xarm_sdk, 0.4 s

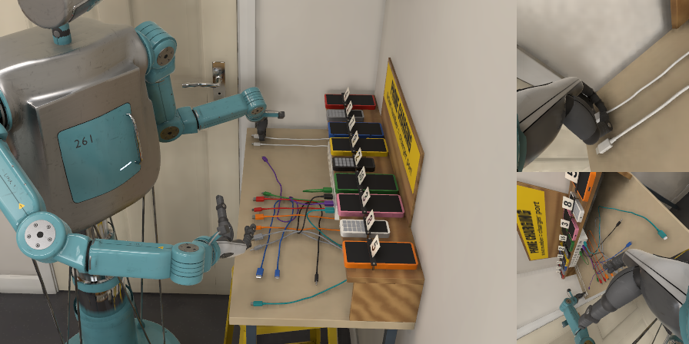R 433 125 201, -59 78 21, 35 48 -80, 96, tips 15 -12 123, 21 106 124, 4 106 125. L 30 673 -2, 5 4 -100, 65 -76 0, 0, tips 17 -37 106, 20 -52 108, 7 -44 67. Base. Camera 1212 -670 1072, -55 62 -56, 74 67 0
right.set_servo_cartesian([432.6, 124.7, 200.7, -75.6, -34.1, 29.2])
right.set_gripper_position(850)
right.move_thumb(15.1, -12.0, 123.1)
right.move_index(21.2, 105.6, 124.2)
right.move_middle(4.1, 106.3, 125.3)
left.set_servo_cartesian([29.7, 672.9, -2.5, 179.9, -3.9, 40.2])
left.set_gripper_position(0)
left.move_thumb(17.4, -37.3, 106.4)
left.move_index(19.6, -51.6, 108.0)
left.move_middle(6.6, -43.6, 67.5)
base.move(0.0, 0.0, 0.0)

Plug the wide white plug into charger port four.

right.set_servo_cartesian([432.5, 124.8, 200.8, -75.6, -34.1, 29.2])
right.move_thumb(15.0, -12.0, 123.1)
left.set_servo_cartesian([73.1, 655.8, 18.0, 180.0, -3.9, 40.2])
left.set_gripper_position(5)
left.move_thumb(18.1, -41.2, 104.2)
left.move_index(20.0, -47.9, 105.7)
left.move_middle(6.6, -43.6, 67.3)
base.move(0.1, -0.2, 0.0)
